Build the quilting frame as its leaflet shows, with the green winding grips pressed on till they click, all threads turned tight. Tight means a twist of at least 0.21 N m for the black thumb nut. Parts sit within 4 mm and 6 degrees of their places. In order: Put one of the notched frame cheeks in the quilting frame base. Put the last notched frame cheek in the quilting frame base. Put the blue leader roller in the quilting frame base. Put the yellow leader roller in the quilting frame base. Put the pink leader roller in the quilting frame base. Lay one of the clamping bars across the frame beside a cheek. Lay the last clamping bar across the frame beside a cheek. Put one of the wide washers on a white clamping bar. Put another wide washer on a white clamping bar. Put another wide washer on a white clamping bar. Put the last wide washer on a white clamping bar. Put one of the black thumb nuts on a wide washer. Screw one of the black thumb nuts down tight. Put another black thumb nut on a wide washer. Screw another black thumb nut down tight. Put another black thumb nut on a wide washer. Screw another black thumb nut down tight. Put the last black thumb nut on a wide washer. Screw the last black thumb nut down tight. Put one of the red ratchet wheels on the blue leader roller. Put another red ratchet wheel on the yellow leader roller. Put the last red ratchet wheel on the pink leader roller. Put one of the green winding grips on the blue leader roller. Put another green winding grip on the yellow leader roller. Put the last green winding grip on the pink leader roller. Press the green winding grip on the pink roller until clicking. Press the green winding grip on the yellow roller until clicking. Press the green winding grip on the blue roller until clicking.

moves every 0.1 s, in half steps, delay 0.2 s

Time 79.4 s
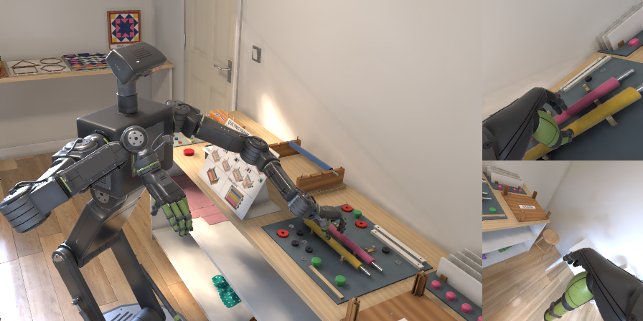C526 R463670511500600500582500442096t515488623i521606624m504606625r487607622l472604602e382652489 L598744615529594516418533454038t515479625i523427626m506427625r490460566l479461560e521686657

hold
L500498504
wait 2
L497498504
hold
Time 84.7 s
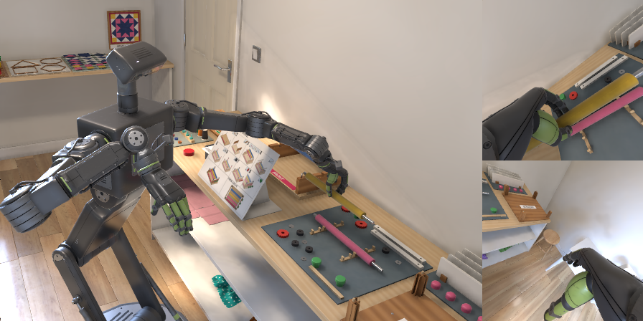C526 R463670513500600500582500442096t515488623i521606624m504606625r487607622l472604602e381652494 L597712635500600500414500450023t515473624i524435626m506435625r490457556l478458551e523669684

B467541500
B463545499
R498498501 B460549499
B459551498
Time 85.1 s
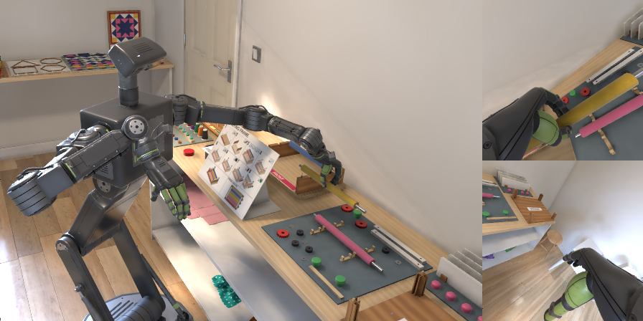C526 R460670535500600500582500442096t515488623i521606624m504606625r487607622l472604602e378652516 L594712657500600500414500450023t515473624i524435626m506435625r490457556l478458551e520669706

B458552499
B458552499
B459550499
B462547499
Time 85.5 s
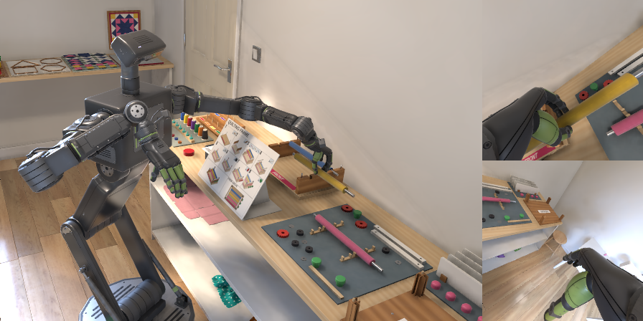C526 R455670563500600500581500442096t515488623i521606624m504606625r487607622l472604602e373652545 L589712684500600500413500450023t515473624i524435626m506435625r490457556l478458551e516669733

B465543499
B470538499
B475532499
B480524499
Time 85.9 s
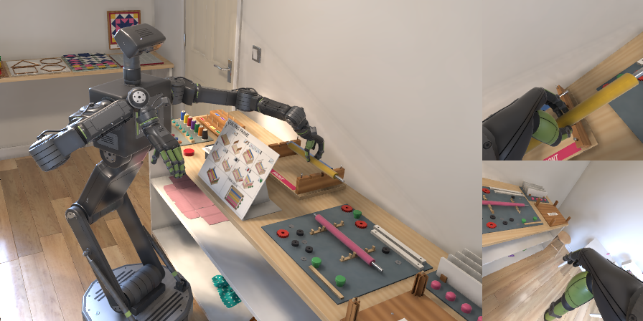C526 R451669589500600499581500442096t515488623i521606624m504606625r487607622l472604602e369652569 L586712710500600499413500450023t515473624i524435626m506435625r490457556l478458551e513669757

Lt503484496i498509497m500506498 B486516500
B493508500
hold
hold
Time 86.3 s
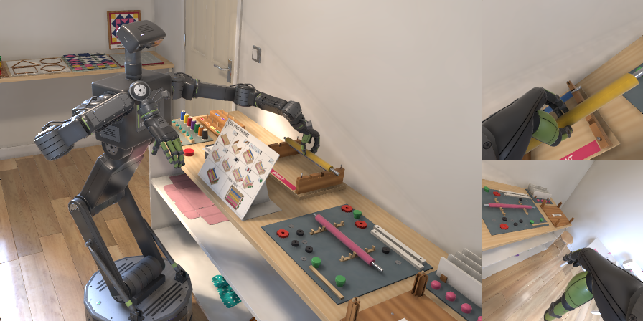C526 R449669601500600499581500441096t515488623i521606624m504606625r487607622l472604602e367652580 L584712721500600499413500450023t515473624i523435625m506435625r490457556l478458551e511669766

hold
hold
hold
hold
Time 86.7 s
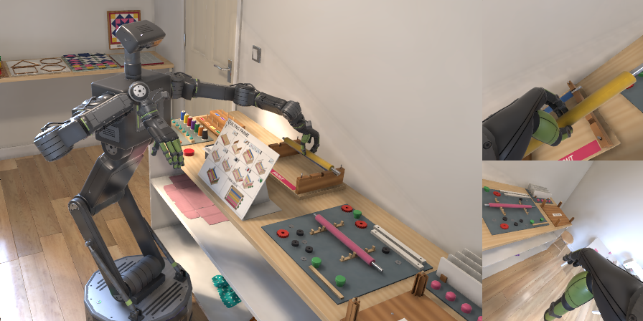C526 R449670600500600500581500441096t515488623i521606624m504606625r487607622l472604602e368652579 L584712720500600500413500451023t516473624i523435625m506435625r490457556l478458551e511669767

hold
hold
L499498503t501484496
L497504521
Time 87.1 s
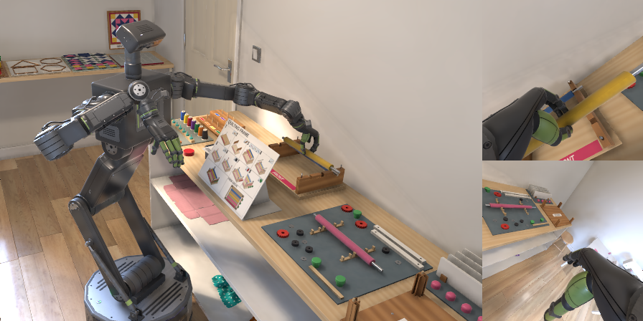C526 R449669601500600500581500441096t515488623i521606624m504606625r487607622l472604602e368652579 L584712721500600500413500451023t516473624i523435625m506435625r490457556l478458551e511669767

L496512542
L494524565
L496534582
L495536594
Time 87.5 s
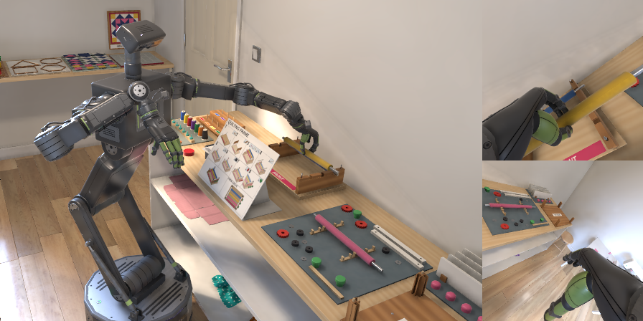C526 R449670600500600500581500441096t515488623i521606624m504606625r487607622l472604602e368652579 L584714725500600500413500451023t515473625i523435625m506435625r490457556l478458551e510670771

L494532597
L491530591500502500500
L491532582
L493532559
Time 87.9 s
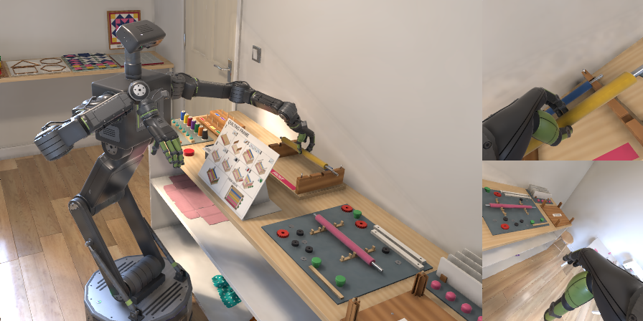C526 R449669601500600500581500441096t515488623i521606624m504606625r487607622l472604602e368652579 L583723747500600500413500451023t515473625i523435625m506435625r490457556l478458551e503672789

L496528533
L497514513
L497502504
L497496499
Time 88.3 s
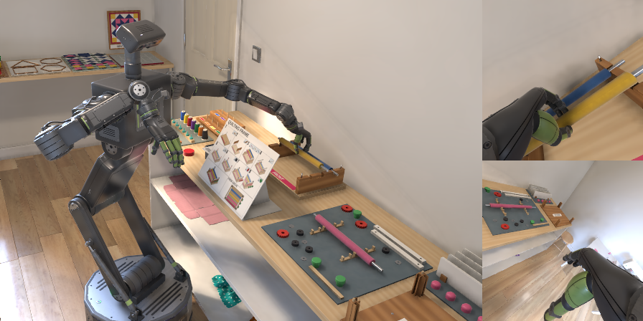C526 R449669601500600500581500441096t515488623i521606624m504606625r487607622l472604602e368652579 L582730758500600500413500452023t515473625i523435625m506435625r490457556l478458551e500673794

hold
hold
hold
L496494497
L496494496
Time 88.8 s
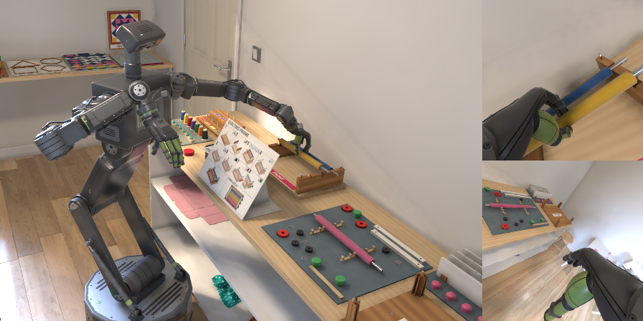C526 R449669601500600500581500441096t515488623i521606624m504606625r487607622l472604602e368652579 L582730758500600500413500451023t515473625i523435625m506435625r490457556l478458551e500673794

Le505496496
L497496499
hold
hold
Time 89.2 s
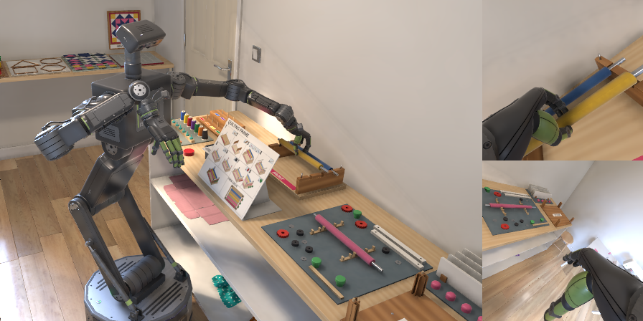C526 R449669601500600500581500441096t515488623i521606624m504606625r487607622l472604602e368652579 L582730757500600500413500451023t515473625i523435625m506435625r490457556l478458551e500673794

hold
hold
Lt500484496
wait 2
L498498501
L498502501
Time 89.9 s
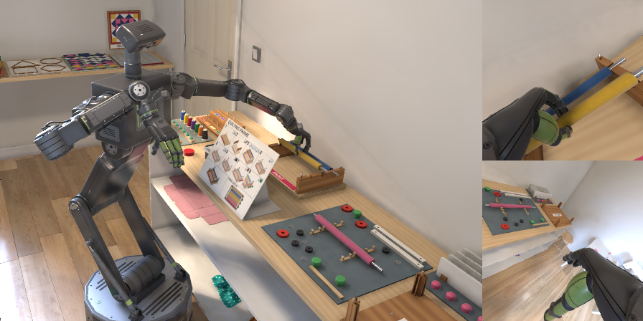C526 R449669601500600500581500441096t515488623i521606624m504606625r487607622l472604602e368652579 L582730758500600500413500451023t514473625i523436625m506435625r490457556l478458551e500673794

L496504502500502500500
L496506500
L496506502
L496506502
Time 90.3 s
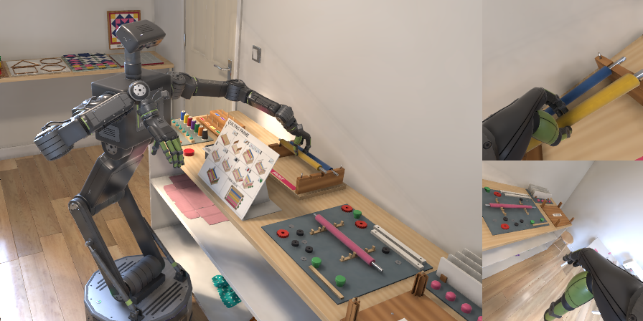C526 R449669601500600500581500441096t515488623i521606624m504606625r487607622l472604602e368652579 L582731758500600500412500452023t514473625i523436625m506435625r490457556l478458551e500673794

L496504502t503484496i500508498
L497504499
L497504499
L497504499
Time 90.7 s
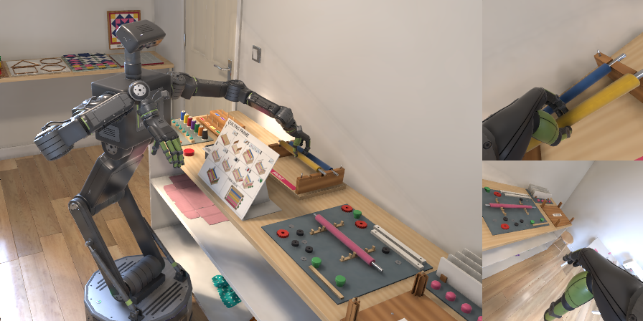C526 R449669601500600500581500441096t515488623i521606624m504606625r487607622l472604602e368652579 L582734758500600500412500452023t514473625i524436625m506435625r490457556l478458551e500674794

L498502501
L498504501
L496504502
L496504500500502500500
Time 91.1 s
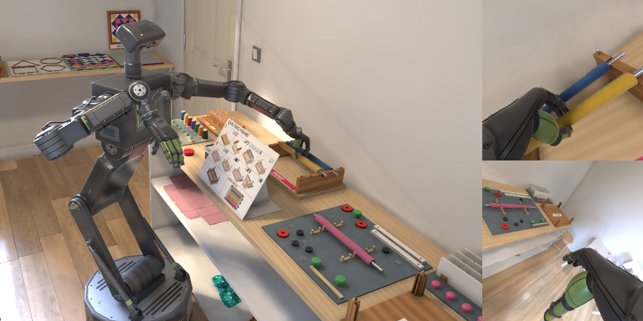C526 R449669601500600500581500441096t515488623i521606624m504606625r487607622l472604602e368652579 L582735758500600500412500452023t515473625i524435626m506435625r490457556l478458551e500674793

L497502499
L498504501
L498502501
hold
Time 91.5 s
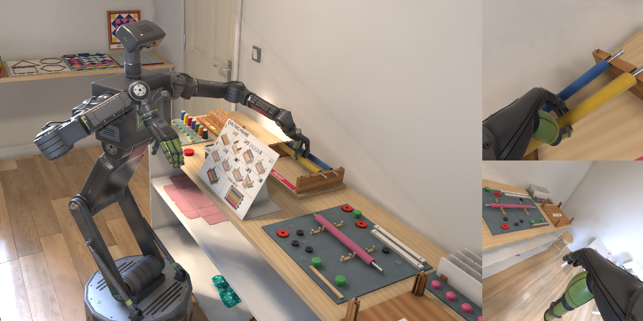C526 R449669601500600500581500441096t515488623i521606624m504606625r487607622l472604602e368652579 L582737758500600500412500453023t515473625i524435626m506435625r490457556l478458551e500675793

L497498499
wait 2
Lt500491498i499505499m500503499
Lt500499500i500501500m500501500
Lt500502500i500498500m500498500
Lt500504500i500496500m500496500
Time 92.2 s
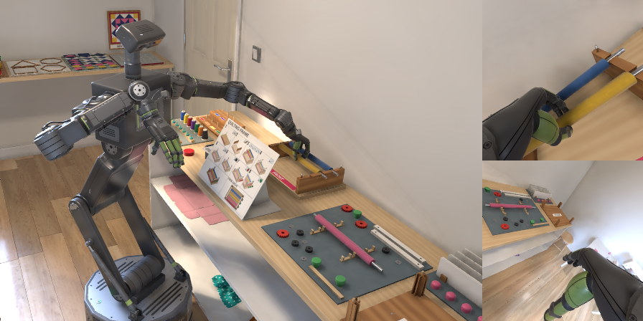C526 R449669600500600500581500441096t515488623i521606624m504606625r487607622l472604602e368652579 L582737758500600500412500453024t515474625i524435626m506435625r490457556l478458551e500675793

Lt500505500i500493500m500493500r500501502l500501501
Lm500495500r500502504l500501502
L498498501t500502500i500497500l501502506
Lr500501506l501501503
Lt500499500l501502505
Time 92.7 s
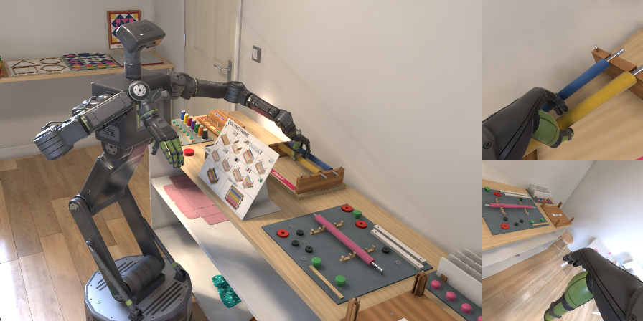C526 R449670601500600500581500441096t515488623i521606624m504606625r487607622l472604602e368652579 L582737758500600500412500453036t515479625i524428626m506428625r490459558l478459552e500675793

Lr500500504l501501504
Lr500500502l501501503
Lr500500502l500500502
Lr500500502
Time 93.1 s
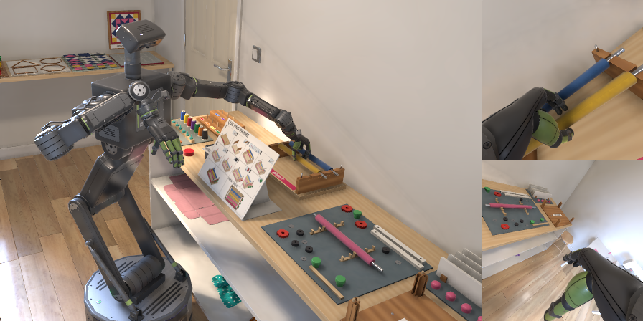C526 R449669601500600500581500441096t515488623i521606624m504606625r487607622l472604602e368652579 L582738758500600500412500453035t515478625i524428626m506428625r490459564l479461558e500675793

L497488499t500501500i500499500m500499500
L497470499
L498454501m500499500
L498446501
L501442488
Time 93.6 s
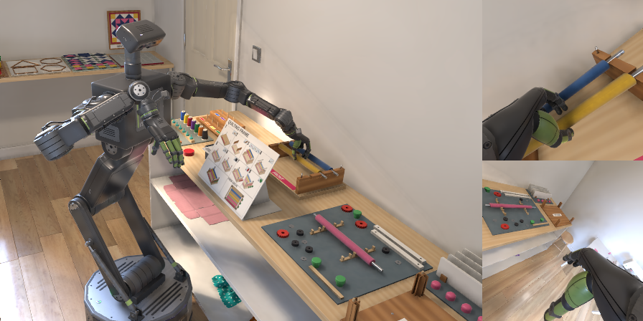C526 R449670601500600500581500441096t515488623i521606624m504606625r487607622l472604602e368652579 L582735758500600500412500453036t515479625i524427626m506428625r490459566l478461560e500674794

L509438464500498500500e522484472
L516434443e531484454
L519436430502496499500
L517446434
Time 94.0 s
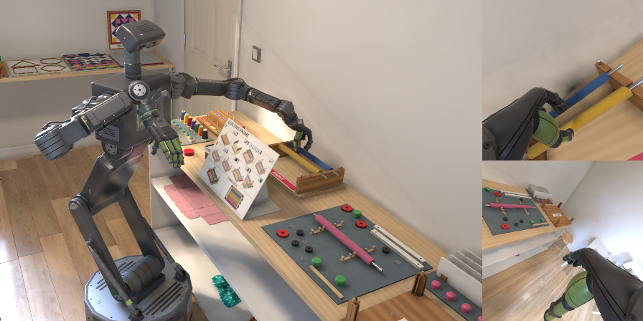C526 R449669601500600500581500441096t515488623i521606624m504606625r487607622l472604602e368652579 L583721753500600499412500452037t515479625i524427626m506427625r490459566l478461560e503670789

L513458449
L507472470
hold
hold
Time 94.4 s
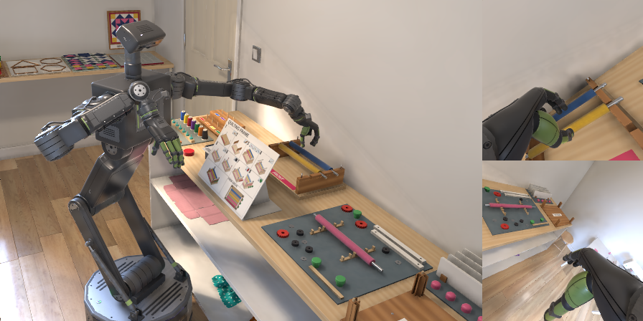C526 R449670600500600500581500441096t515488623i521606624m504606625r487607622l472604602e368652579 L587711741500600500413500451037t515479625i524427626m506427625r490459566l478461560e508668779

hold
L498498501
hold
hold
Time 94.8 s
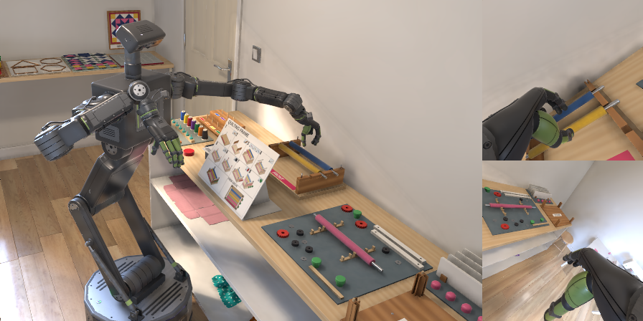C526 R449669600500600500581500441096t515488623i521606624m504606625r487607622l472604602e368652579 L587711740500600500413500451037t515479625i524427626m506427625r490459566l478461560e508668779

B503497500
B508491500
B515483500
B521476500
B526469500
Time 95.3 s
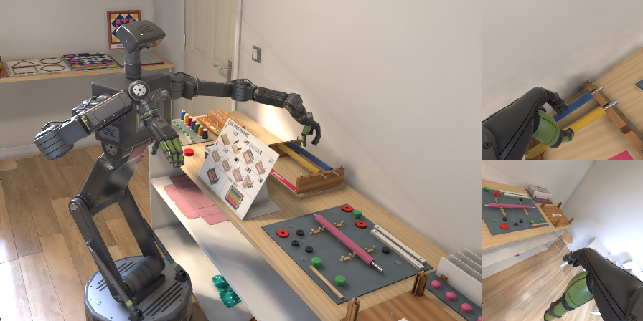C526 R449669599500600499581499441096t515488623i521606624m504606625r487607622l472604602e369652575 L588711738500600500413500451037t515479625i524427626m506427625r490459566l478461560e509668774

B531464500
B536459501
B540455501
R498498501 B542452500
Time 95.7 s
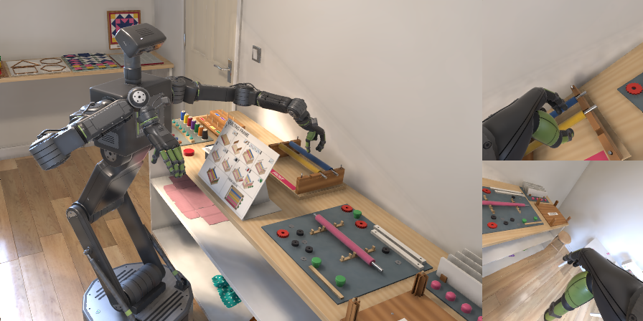C526 R452670579500600500581500441096t515488623i521606624m504606625r487607622l472604602e372652555 L591710718500600500413500451037t515479625i524427626m506427625r490459566l478461560e513668754

B543449500
B545448500
B545448500
B544449500
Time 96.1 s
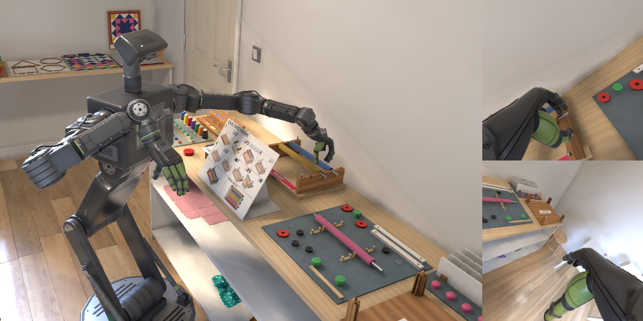C526 R458669551500600500581500442096t515488623i521606624m504606625r487607622l472604602e377652526 L596711691500600500413500451037t515479625i524427626m506427625r490459566l478461560e517668726

B542451501
B540454501
B537458500
B533463500
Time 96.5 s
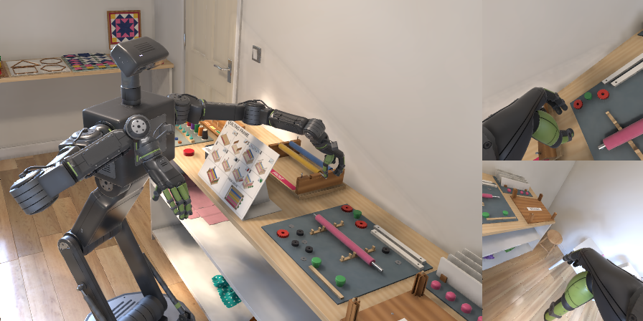C526 R463670522500600500581500442096t515488623i521606624m504606625r487607622l472604602e382652498 L601710662500600500413500451037t515479625i524427626m506427625r490459566l478461560e522668698

B528468500
B522475500
B516481500
B510488500
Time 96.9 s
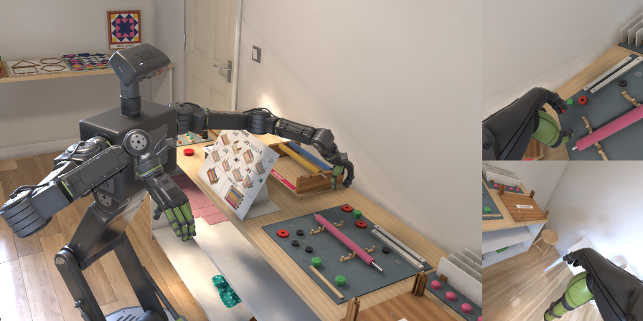C526 R466670504500600500581500442096t515488623i521606624m504606625r487607622l472604602e385652483 L604710644500600501413501451037t515479625i524427626m506427625r490459566l478461560e525668683

hold
hold
hold
hold
